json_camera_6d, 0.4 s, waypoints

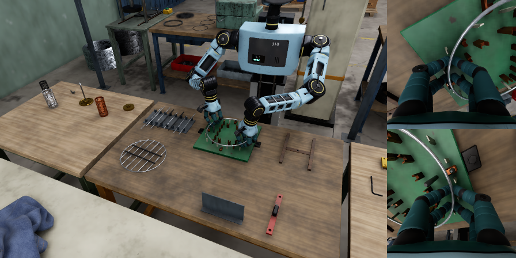R 108 -30 1385, 16 85 50, -62 -31 72, 0, tips 19 -6 130, 19 8 130, -19 7 130, -19 -6 130. L 239 63 1255, -5 70 72, -65 -57 51, 0, tips 19 5 131, 19 -8 131, -19 -9 130, -19 5 130. Base. Camera 871, -6 -79 -61
{"right": {"position": [0.108, -0.030, 1.385], "rotation": [-0.764, 0.430, -0.481, -0.625, -0.306, 0.718], "gripper": 0.000, "thumb": [0.019, -0.006, 0.130], "index": [0.019, 0.008, 0.130], "middle": [-0.019, 0.007, 0.130], "ring": [-0.019, -0.006, 0.130]}, "left": {"position": [0.239, 0.063, 1.255], "rotation": [-0.762, 0.435, -0.480, -0.646, -0.572, 0.506], "gripper": 0.000, "thumb": [0.019, 0.005, 0.131], "index": [0.019, -0.008, 0.131], "middle": [-0.019, -0.009, 0.130], "ring": [-0.019, 0.005, 0.130]}, "base": [0.000, 0.000, 0.000]}

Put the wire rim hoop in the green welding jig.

{"right": {"position": [0.109, -0.024, 1.390], "rotation": [-0.765, 0.427, -0.482, -0.624, -0.305, 0.719], "gripper": 0.000, "thumb": [0.019, -0.005, 0.130], "index": [0.019, 0.006, 0.129], "middle": [-0.019, 0.006, 0.129], "ring": [-0.019, -0.006, 0.129]}, "left": {"position": [0.239, 0.069, 1.259], "rotation": [-0.762, 0.434, -0.481, -0.646, -0.572, 0.506], "gripper": 0.000, "thumb": [0.019, 0.005, 0.130], "index": [0.019, -0.007, 0.130], "middle": [-0.019, -0.008, 0.129], "ring": [-0.019, 0.005, 0.130]}, "base": [0.000, 0.000, 0.000]}
